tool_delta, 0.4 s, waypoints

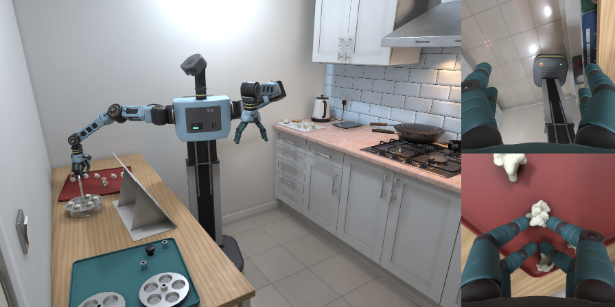R -929 726 1769, 0 100 0, -32 0 -95, 19, tips 19 -18 131, 19 18 131, -19 9 128, -19 -9 128. L 81 403 1349, 0 100 0, -98 0 -20, 112, tips 19 66 131, 19 -66 131, -19 -66 131, -19 66 131. Base. Camera 760, -1 33 94, 100 3 0

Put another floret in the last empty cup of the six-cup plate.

R537549444500500490485t500507498i500489496m500500500r500500500 L500500500 B500500500
